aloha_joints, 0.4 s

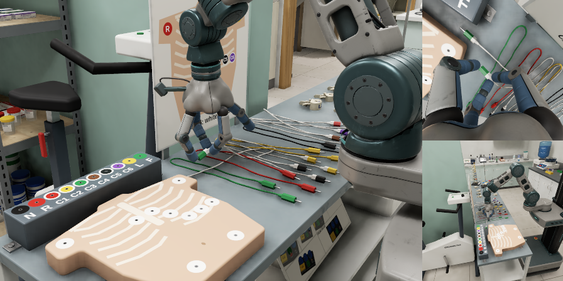R joints -10 15 25 108 6 47 91, 595 -37 73, -1 -8 -100, -19 -98 8, 147, tips 0 -47 157, 10 0 154, 0 119 142, -10 0 154. Torso joints 549. Base. Camera 35 651 459, 58 -72 -39, -78 -63 0
[-0.170, 0.270, 0.437, 1.887, 0.111, 0.817, 1.583, 0.92, 0.000, -0.047, 0.157, 0.010, 0.000, 0.154, 0.000, 0.119, 0.142, -0.010, 0.000, 0.154, 0.549, 0.000, 0.000, 0.000]

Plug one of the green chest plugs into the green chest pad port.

[-0.169, 0.269, 0.439, 1.886, 0.112, 0.818, 1.584, 0.86, 0.000, -0.037, 0.160, 0.000, 0.000, 0.148, 0.000, 0.119, 0.142, 0.000, 0.000, 0.148, 0.549, 0.000, 0.000, 0.000]
